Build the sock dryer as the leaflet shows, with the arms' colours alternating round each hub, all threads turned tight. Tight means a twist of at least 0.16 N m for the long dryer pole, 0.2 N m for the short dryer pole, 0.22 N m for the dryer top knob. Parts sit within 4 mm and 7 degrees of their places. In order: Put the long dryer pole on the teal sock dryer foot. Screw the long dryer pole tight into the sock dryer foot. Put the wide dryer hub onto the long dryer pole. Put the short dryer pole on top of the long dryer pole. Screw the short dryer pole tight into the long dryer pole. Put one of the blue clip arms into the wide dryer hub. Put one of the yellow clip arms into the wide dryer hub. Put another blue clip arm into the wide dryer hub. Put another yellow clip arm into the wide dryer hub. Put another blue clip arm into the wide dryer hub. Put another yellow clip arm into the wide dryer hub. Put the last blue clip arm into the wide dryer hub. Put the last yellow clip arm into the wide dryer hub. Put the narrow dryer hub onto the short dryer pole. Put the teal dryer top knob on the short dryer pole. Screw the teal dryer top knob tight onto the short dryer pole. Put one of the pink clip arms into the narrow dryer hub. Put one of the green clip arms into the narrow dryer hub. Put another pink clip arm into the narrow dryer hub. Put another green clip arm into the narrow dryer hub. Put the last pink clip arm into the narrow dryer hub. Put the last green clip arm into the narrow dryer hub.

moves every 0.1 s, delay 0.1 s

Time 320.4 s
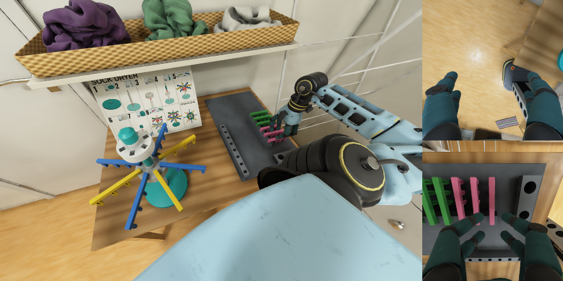C555 R577618347493600497531499405028t518478631i519522631m481522631r481478631e613563280 L381583235500600500579500561112t519566631i519434631m481434631r481566631e398535161 E462554

R506521502
R502513500
hold
R500501499501500500500
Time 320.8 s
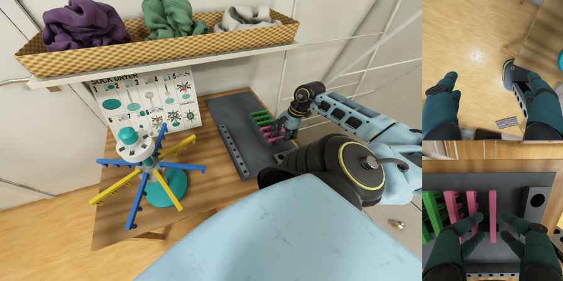C555 R580626349494600497530499405028t518478631i519522631m481522631r481478631e613563280 L381582235500600500579500561112t519566631i519434631m481434631r481566631e398535161 E462554

hold
hold
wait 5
R499500499
hold
